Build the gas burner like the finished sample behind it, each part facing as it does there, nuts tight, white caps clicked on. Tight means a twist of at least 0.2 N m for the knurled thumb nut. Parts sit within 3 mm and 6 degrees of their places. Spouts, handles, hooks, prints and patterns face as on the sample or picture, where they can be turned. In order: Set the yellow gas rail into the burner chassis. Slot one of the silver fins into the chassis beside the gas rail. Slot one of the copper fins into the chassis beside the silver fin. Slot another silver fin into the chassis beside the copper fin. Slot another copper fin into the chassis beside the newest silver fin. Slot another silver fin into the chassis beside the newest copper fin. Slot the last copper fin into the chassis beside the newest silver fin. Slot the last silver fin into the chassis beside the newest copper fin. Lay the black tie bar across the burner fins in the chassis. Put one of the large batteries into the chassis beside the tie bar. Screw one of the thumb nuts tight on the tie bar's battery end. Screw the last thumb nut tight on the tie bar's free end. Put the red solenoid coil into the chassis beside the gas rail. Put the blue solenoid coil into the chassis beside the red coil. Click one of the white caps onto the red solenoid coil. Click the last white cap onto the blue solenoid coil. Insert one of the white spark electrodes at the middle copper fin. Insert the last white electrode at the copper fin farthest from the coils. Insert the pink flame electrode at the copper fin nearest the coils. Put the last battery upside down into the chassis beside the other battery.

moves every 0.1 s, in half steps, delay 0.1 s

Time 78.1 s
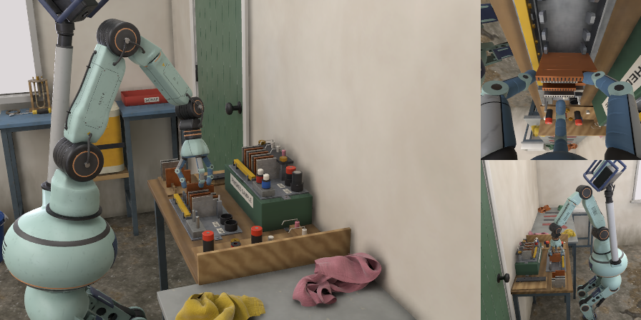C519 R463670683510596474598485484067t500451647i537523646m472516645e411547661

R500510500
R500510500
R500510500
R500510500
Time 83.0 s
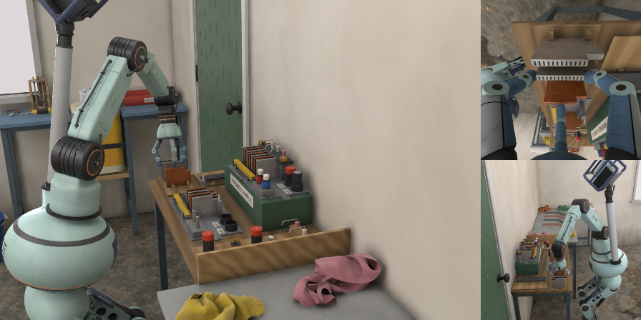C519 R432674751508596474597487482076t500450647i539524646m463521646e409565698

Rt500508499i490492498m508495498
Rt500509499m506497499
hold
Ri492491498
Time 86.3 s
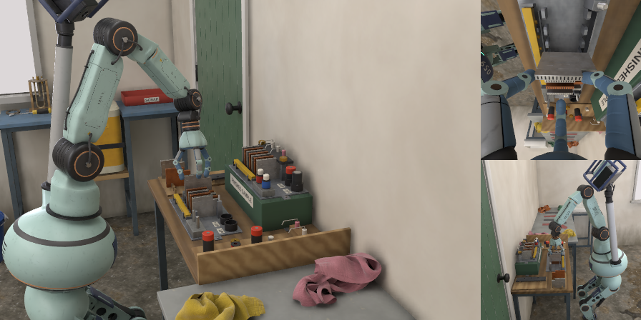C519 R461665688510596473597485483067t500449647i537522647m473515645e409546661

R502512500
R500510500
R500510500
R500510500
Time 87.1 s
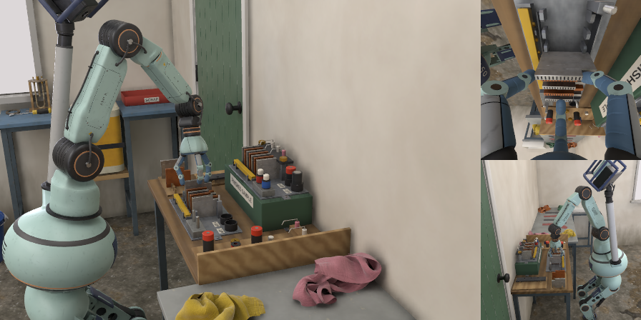C519 R462670689509596472598486485067t500449647i537522646m473515645e412548664

R500510500
R500510500
R500510500
R500510500
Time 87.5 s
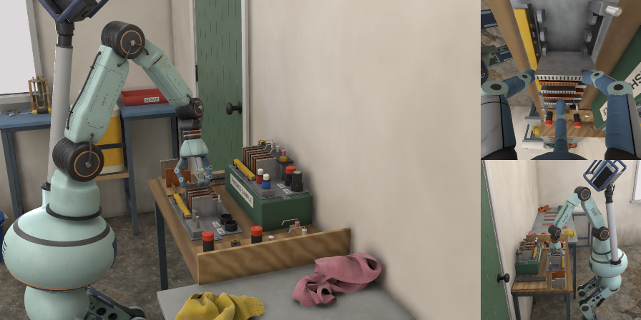C519 R462672689509596472598486485067t500449647i537521646m473515645e413549665

R498512500
R498510498
R500508498
hold
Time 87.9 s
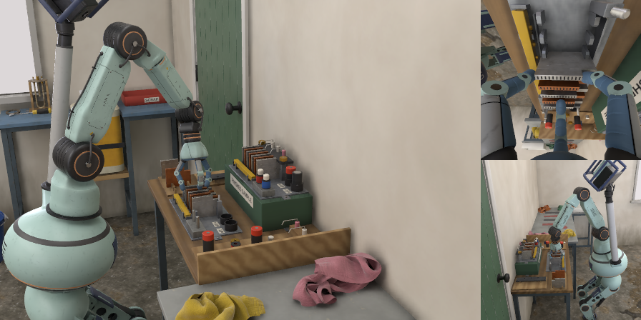C519 R461675689509596472598486485067t500449647i537522646m473515645e414550666

R500500500
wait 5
Rt500506499i495493499
R500498500t500502500i498497500
R500496500t500499500i501501500m499501500
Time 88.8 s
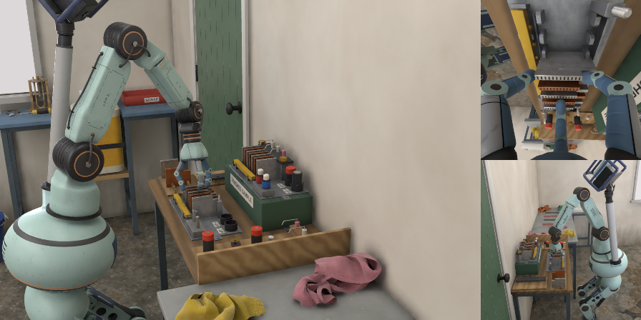C519 R461675689509596473598486485067t500449646i537522646m473515645e415550666

R500490500t500497500i503501500m497502500
R500474502t500495500i504502500m495503500
R497460507t500485500i516509500m476513502
R484454528t500485500i517509500m474515502
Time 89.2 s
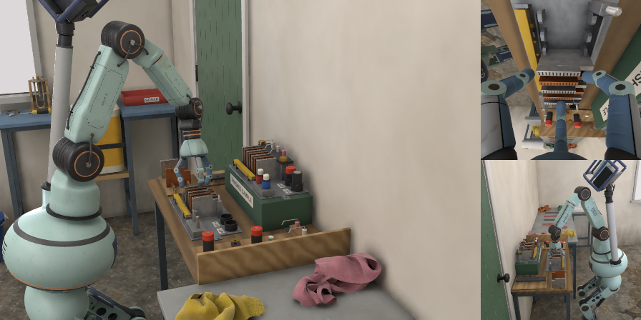C519 R461671689509596473598486485076t500444647i541524647m469518645e413549664

R472454556t500493500i512507500
R458464584500502500500t500501500
R446476605m496502500
R444490613m498501500
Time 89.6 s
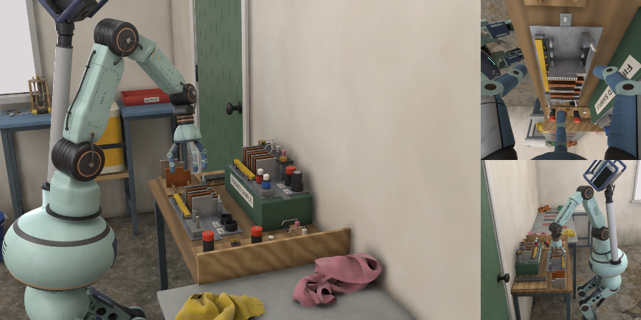C519 R454662703510596473598486484112t500435647i555532647m446531647e408547665

R444498611502502502500
R449508600
R457520582
R470532558
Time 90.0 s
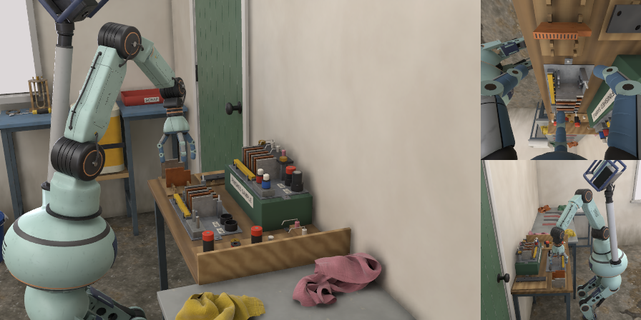C519 R442662726509596473598486483112t500436647i555532647m444532647e408551676

R485536532
R493526514
R498514502
hold
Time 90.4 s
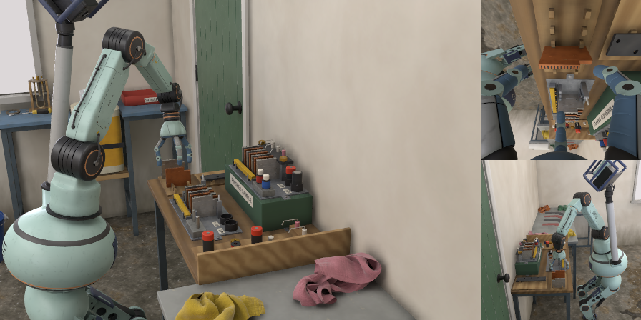C519 R439668733509596473598486483112t500436647i555532647m444532647e409556685

hold
hold
R498508502502502500500t500512500i491495500m510494500
R498518502
R498522502i491495500m510494500
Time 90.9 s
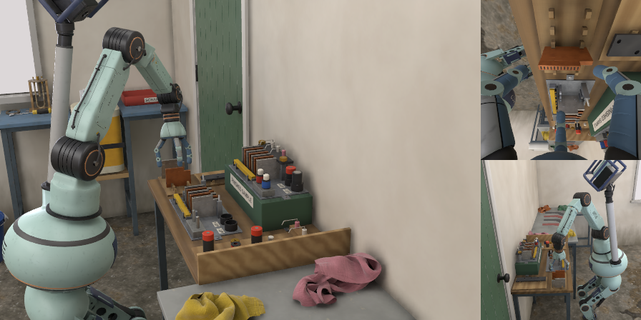C519 R439669733509596474598486482107t500439647i554531647m446531647e409556685

R498520502t500504500i491494500m510494500
R500516500t500503500i490494500m509495500
R500510500t500505500i496498500m504498500
R500504500t500507500i496498500m503498500
